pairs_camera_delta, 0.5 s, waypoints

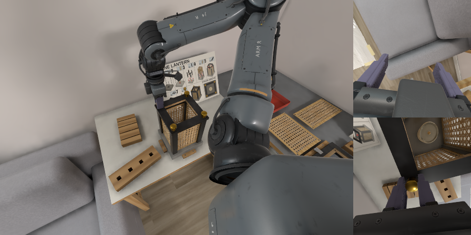R -78 -64 626, 0 62 79, 36 74 -58, 25. L -483 449 349, -25 53 81, 7 -83 56, 94. Base. Head -86 52. Camera 717, 0 -62 -79

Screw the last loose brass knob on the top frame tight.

R: position x=+0 y=+0 z=+0 rotation rx=-0.1 ry=+37.5 rz=+47.5 grip=-25 | L: position x=+0 y=+0 z=+0 rotation rx=+0.0 ry=+0.1 rz=+0.0 | base forward=+0 left=+0 turn_left=+0.0 | head pan=+0.1 tilt=+0.0
